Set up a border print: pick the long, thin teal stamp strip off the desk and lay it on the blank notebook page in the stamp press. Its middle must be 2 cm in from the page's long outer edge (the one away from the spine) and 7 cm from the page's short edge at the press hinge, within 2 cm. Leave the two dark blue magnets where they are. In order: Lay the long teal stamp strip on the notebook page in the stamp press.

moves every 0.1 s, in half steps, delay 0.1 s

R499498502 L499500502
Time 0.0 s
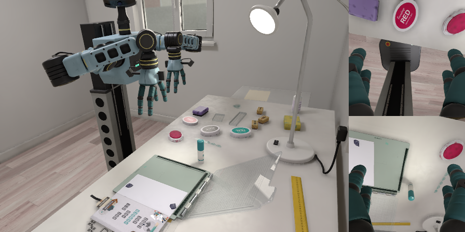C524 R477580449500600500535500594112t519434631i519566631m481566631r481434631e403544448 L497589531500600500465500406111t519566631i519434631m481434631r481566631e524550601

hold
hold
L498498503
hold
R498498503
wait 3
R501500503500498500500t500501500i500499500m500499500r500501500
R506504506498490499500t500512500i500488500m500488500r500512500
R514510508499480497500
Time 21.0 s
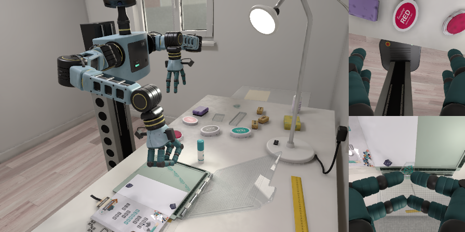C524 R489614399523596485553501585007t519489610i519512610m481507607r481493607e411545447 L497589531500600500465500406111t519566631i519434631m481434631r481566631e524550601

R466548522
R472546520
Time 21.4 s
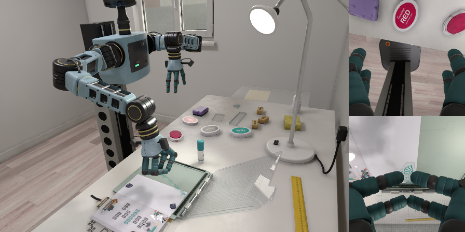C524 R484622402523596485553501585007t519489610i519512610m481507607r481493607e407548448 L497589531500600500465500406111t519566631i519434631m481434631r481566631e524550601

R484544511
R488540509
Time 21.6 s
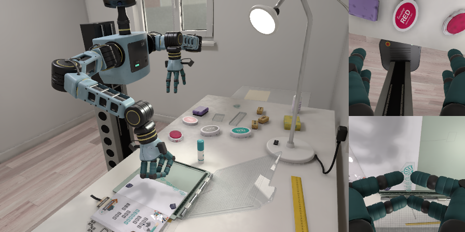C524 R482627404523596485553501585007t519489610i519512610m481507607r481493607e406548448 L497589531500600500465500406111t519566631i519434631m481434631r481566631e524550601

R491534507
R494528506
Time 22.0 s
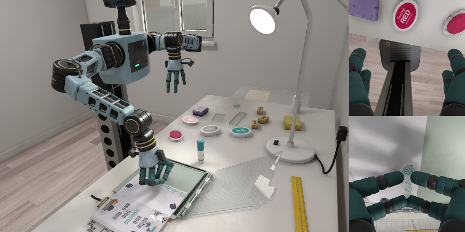C524 R481633404523596485553500585007t519489610i519512610m481507607r481493607e407549448 L497589531500600500465500406111t519566631i519434631m481434631r481566631e524550601

hold
R498500503
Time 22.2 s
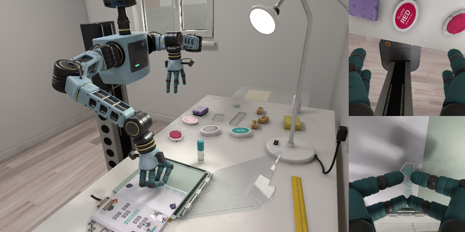C524 R481634404523596485553500585007t519489610i519512610m481507607r481493607e407549447 L497589531500600500465500406111t519566631i519434631m481434631r481566631e524550601

hold
hold
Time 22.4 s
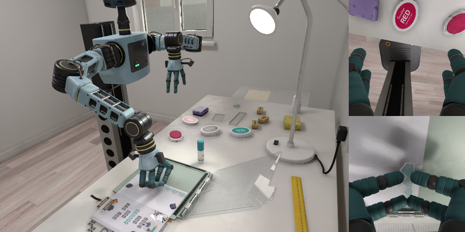C524 R481634404523596485553500585007t519489610i519512610m481507607r481493607e407549447 L497589531500600500465500406111t519566631i519434631m481434631r481566631e524550601

hold
R499498502
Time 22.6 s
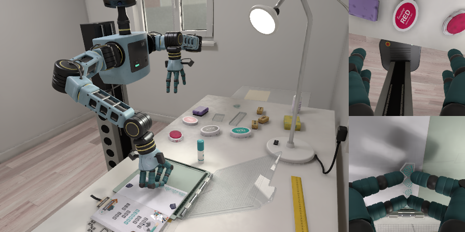C524 R481634404523596485553500585007t519489610i519512610m481507607r481493607e407549447 L497589531500600500465500406111t519566631i519434631m481434631r481566631e524550601

R499500502
R499504502
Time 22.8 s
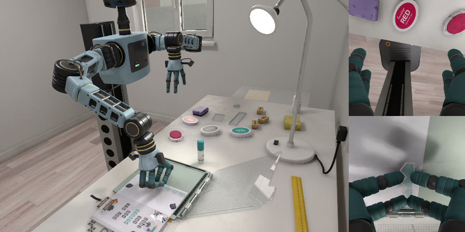C524 R481634404523596485553500585007t519489610i519512610m481507607r481493607e407549447 L497589531500600500465500406111t519566631i519434631m481434631r481566631e524550601

R498506503
R498506503
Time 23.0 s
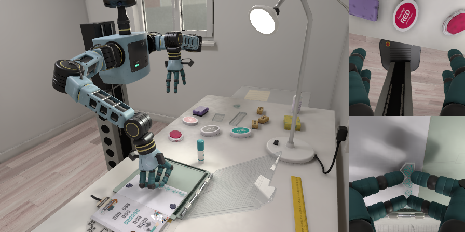C524 R481635404523596485553500585007t519489610i519512610m481507607r481493607e408549447 L497589531500600500465500406111t519566631i519434631m481434631r481566631e524550601

R499498502
hold
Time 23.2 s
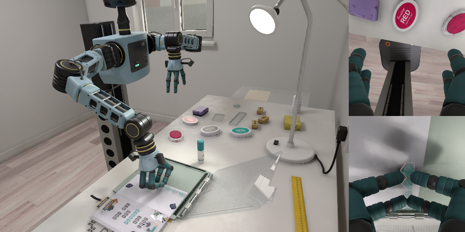C524 R481635404523596485553500585007t519489610i519512610m481507607r481493607e408549447 L497589531500600500465500406111t519566631i519434631m481434631r481566631e524550601

hold
hold
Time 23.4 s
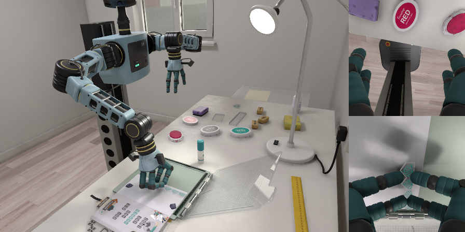C524 R481635404523596485553500585007t519489610i519512610m481507608r481493608e408549447 L497589531500600500465500406111t519566631i519434631m481434631r481566631e524550601

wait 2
Rt500503498i500496498m500499500r500501500
Rt500501499i500498499
Rt500499500i500501500m500501500r500499500
R498496503t500497500i500503500m500503500r500497500
Rt500495500i500505500m500505500r500495500
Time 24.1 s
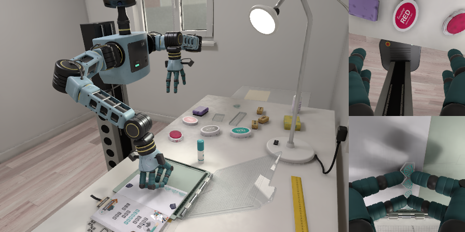C524 R481635404523596485553500585007t519489610i519512610m481508608r481492608e408549447 L497589531500600500465500406111t519566631i519434631m481434631r481566631e524550601

Rt500489500i500511500m500513501r500487501
Ri500508500m500512501r500488501
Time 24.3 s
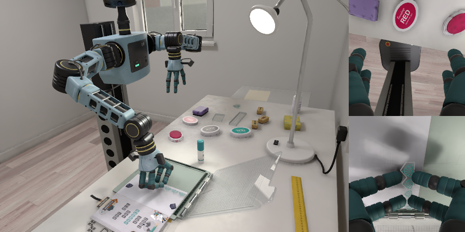C524 R480635404523596485553500585014t519485610i519516610m481511608r481489608e407549447 L497589531500600500465500406111t519566631i519434631m481434631r481566631e524550601

R499498502m500510501r500490501
Ri500502499
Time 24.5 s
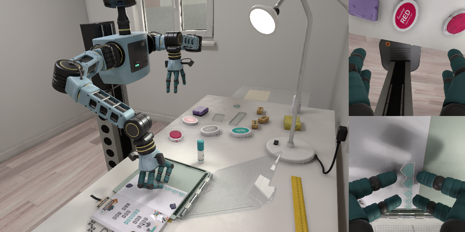C524 R480635404523596485553500585027t519478610i519521610m481519609r481481609e408549447 L497589531500600500465500406111t519566631i519434631m481434631r481566631e524550601

hold
Rt500500499
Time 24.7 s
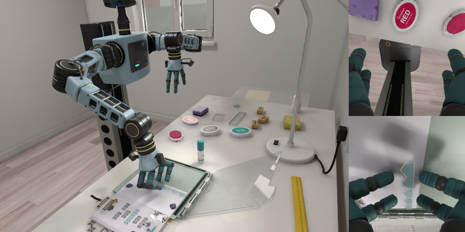C524 R480635404523596485553500585029t519477610i519522609m481522609r481478609e408549447 L497589531500600500465500406111t519566631i519434631m481434631r481566631e524550601

hold
R498496503
R499492502
R499486502
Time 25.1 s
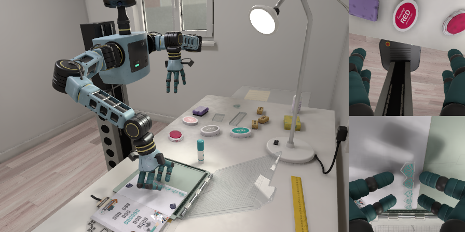C524 R480635404523596485553500585029t519477609i519523609m481522609r481478609e407549447 L497589531500600500465500406111t519566631i519434631m481434631r481566631e524550601

R498472503
R494458506
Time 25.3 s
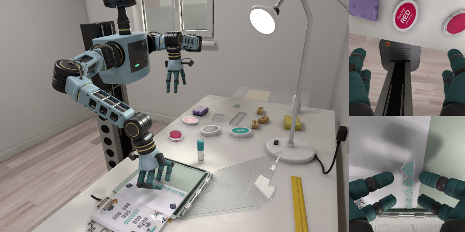C524 R480634404523596485553500585029t519477609i519523609m481522609r481478609e407549448 L497589531500600500465500406111t519566631i519434631m481434631r481566631e524550601

R490440508
R487422511
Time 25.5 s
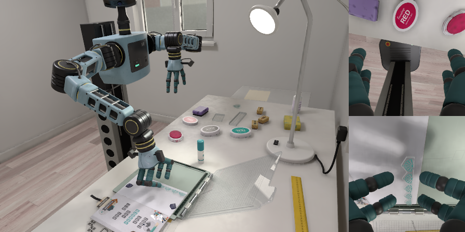C524 R480630405523596485553500585029t519477609i519523609m481522609r481478609e404549448 L497589531500600500465500406111t519566631i519434631m481434631r481566631e524550601

R482412515
R478410517
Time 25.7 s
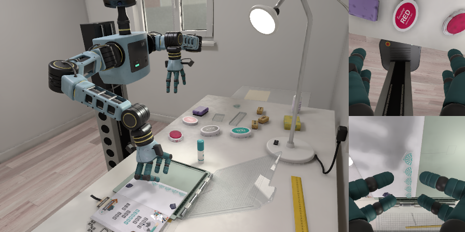C524 R479624405523596485553500585029t519477609i519523609m481522609r481478609e400549449 L497589531500600500465500406111t519566631i519434631m481434631r481566631e524550601

R476418516
R480434514
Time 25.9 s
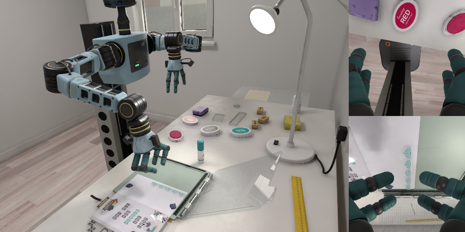C524 R477616407523596485553501585029t519477609i519523609m481522609r481478609e396550450 L497589531500600500465500406111t519566631i519434631m481434631r481566631e524550601

R485454510
hold
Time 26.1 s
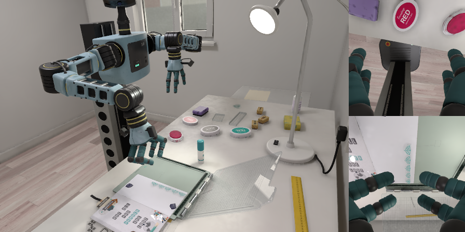C524 R476611408524596485553501585029t519477609i519523609m481522609r481478609e394550451 L497589531500600500465500406111t519566631i519434631m481434631r481566631e524550601

hold
hold
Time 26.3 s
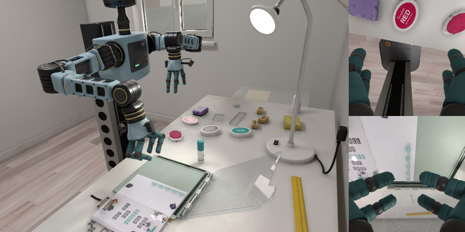C524 R475609408523596485553500585029t519477609i519523609m481522609r481478609e394550451 L497589531500600500465500406111t519566631i519434631m481434631r481566631e524550601

hold
hold
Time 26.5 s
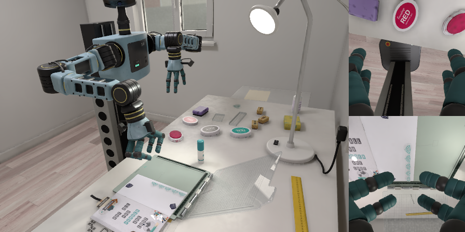C524 R475609408523596485553500585029t519477609i519523609m481522609r481478609e394550451 L497589531500600500465500406111t519566631i519434631m481434631r481566631e524550601

hold
R501496503
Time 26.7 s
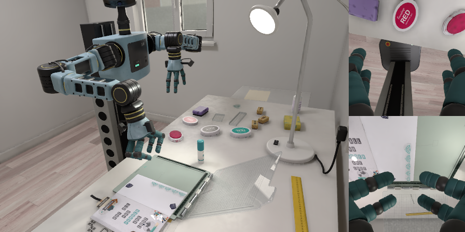C524 R475609408523596485553500585029t519477609i519523609m481522609r481478609e394550451 L497589531500600500465500406111t519566631i519434631m481434631r481566631e524550601

hold
hold
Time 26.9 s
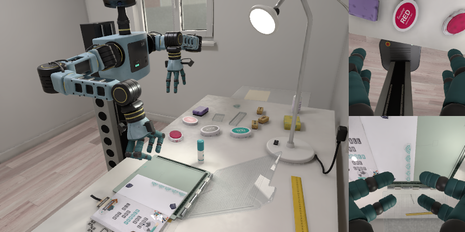C524 R475609408523596485553500585029t519477609i519523609m481522609r481478609e394550451 L497589531500600500465500406111t519566631i519434631m481434631r481566631e524550601

hold
hold
